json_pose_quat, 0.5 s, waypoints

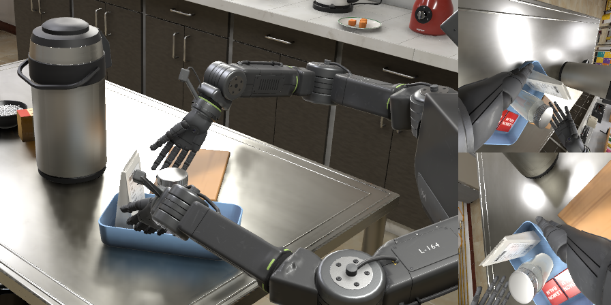R 612 -203 147, 40 85 -33, 36 -48 -80, 23, tips 47 87 62, 23 120 82, 3 127 88, -15 121 82, -33 103 72. L 630 -47 158, -9 -99 12, -48 15 86, 25, tips 47 -87 62, 22 -120 81, 3 -129 86, -15 -122 82, -34 -104 71. Camera 601 1145 786, -8 -90 -42, -100 6 5
{"right": {"position": [0.612, -0.203, 0.147], "rotation": [0.509, -0.814, -0.047, -0.276], "gripper": 0.023, "thumb": [0.047, 0.087, 0.062], "index": [0.023, 0.120, 0.082], "middle": [0.003, 0.127, 0.088], "ring": [-0.015, 0.121, 0.082], "little": [-0.033, 0.103, 0.072]}, "left": {"position": [0.630, -0.047, 0.158], "rotation": [0.730, 0.634, -0.199, 0.158], "gripper": 0.025, "thumb": [0.047, -0.087, 0.062], "index": [0.022, -0.120, 0.081], "middle": [0.003, -0.129, 0.086], "ring": [-0.015, -0.122, 0.082], "little": [-0.034, -0.104, 0.071]}}

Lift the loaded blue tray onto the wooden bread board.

{"right": {"position": [0.617, -0.184, 0.094], "rotation": [0.508, -0.814, -0.043, -0.278], "middle": [0.003, 0.129, 0.085], "little": [-0.034, 0.104, 0.070]}, "left": {"position": [0.623, -0.065, 0.106], "rotation": [0.729, 0.628, -0.210, 0.174], "index": [0.023, -0.120, 0.082], "ring": [-0.015, -0.121, 0.082], "little": [-0.034, -0.105, 0.070]}}
